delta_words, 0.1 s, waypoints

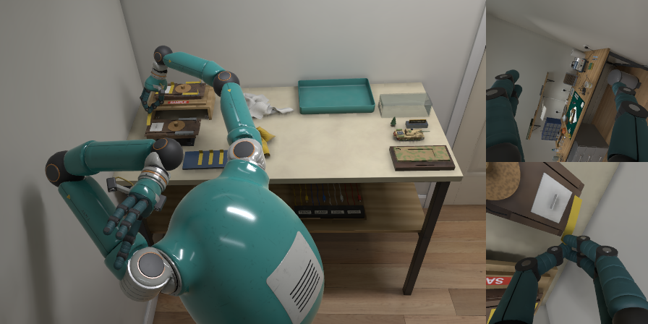R -446 1009 1445, -39 91 -14, -80 -41 -43, 0, tips 0 -2 143, 12 3 146, -12 3 145. L -282 658 500, -30 13 -94, -25 95 21, 126, tips 0 75 145, 12 -74 147, -12 -74 147. Camera 1131, -5 68 74, 100 7 0

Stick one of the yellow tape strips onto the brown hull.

R down 1t500511494i500489495m500491496 L right 0
